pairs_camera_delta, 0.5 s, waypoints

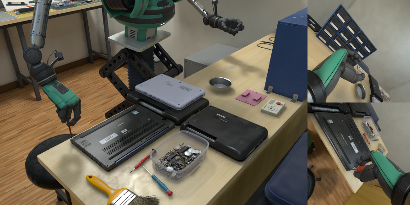R -273 57 877, -15 86 49, 94 28 -19, 9, tips 16 33 125, 24 59 125, 6 56 125, -10 43 56, -22 42 51. L 373 -357 1317, -19 52 -83, -98 -5 20, 42, tips 15 -18 124, 23 -75 126, 6 -75 125, -10 -40 66, -21 -39 60. Base. Camera 584, -2 -86 -51

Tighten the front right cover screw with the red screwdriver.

R: position x=+0 y=+1 z=+1 rotation rx=+0.0 ry=+0.9 rz=+0.5 grip=-9 thumb thumb_x=+3 thumb_y=+17 thumb_z=-5 index index_x=-2 index_y=-11 index_z=-4 middle middle_x=+0 middle_y=-3 middle_z=-1 ring ring_x=+0 ring_y=+0 ring_z=+0 little little_x=+0 little_y=+0 little_z=+0 | L: position x=+0 y=+0 z=+0 grip=+1 thumb thumb_x=+0 thumb_y=+0 thumb_z=+0 index index_x=+0 index_y=+0 index_z=+0 middle middle_x=+0 middle_y=+0 middle_z=+0 ring ring_x=+0 ring_y=+0 ring_z=+0 little little_x=+0 little_y=+0 little_z=+0 | base forward=+0 left=+0 turn_left=+0.0
